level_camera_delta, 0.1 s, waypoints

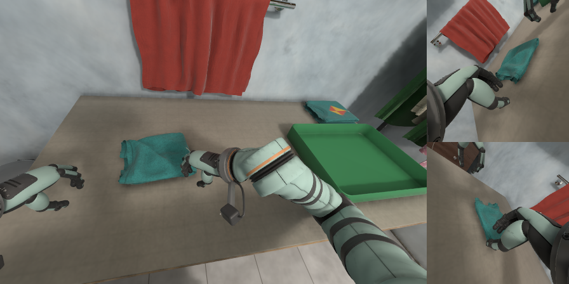R 2 342 224, -16 98 13, -78 -21 59, 25, tips 12 21 105, 18 58 105, 4 58 105. L -239 347 168, 6 96 26, -23 26 -94, 25, tips 13 -21 105, 18 -58 105, 3 -58 105. Base. Head -21 24. Camera 1163, 10 70 71, 99 -14 0

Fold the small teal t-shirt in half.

R504506509499502501501t500500500i500500500m500499501 L504504509498499501501t500500500i500500500m500499500 B500500500 E500501
